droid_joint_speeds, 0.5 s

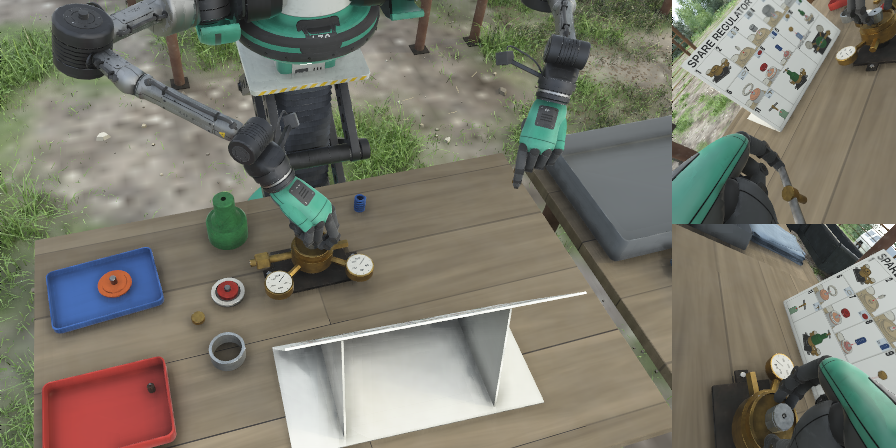R joints 117 54 -115 107 95 -41 3, 523 -126 92, 0 -2 -100, 66 75 -1, 33, tips 15 23 124, 24 71 125, 7 70 125, -10 40 66, -22 39 59. L joints 74 78 -58 110 91 -63 -5, 504 288 142, -1 0 -100, -82 58 1, 43, tips 15 -8 125, 15 -85 125, 6 -45 63, -10 -43 56, -22 -42 51. Torso joints 230. Base. Camera 1217 -322 982, -61 21 -76, 29 96 4

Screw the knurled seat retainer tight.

[-0.66, -0.40, 0.82, -0.92, 0.88, -1.18, -2.42, 0.66, 0.000, 0.000, 0.000, 0.000, 0.000, 0.000, 0.000, 0.000, 0.000, 0.000, 0.000, 0.000, 0.000, 0.000, 0.000, 0.01, 0.01, 0.01, 0.00, 0.01, -0.01, 0.00, 0.71, 0.000, 0.000, 0.000, 0.000, 0.000, 0.000, 0.000, 0.000, 0.000, 0.000, 0.000, 0.000, 0.000, 0.000, 0.000, -0.003, 0.000, 0.000, 0.000]
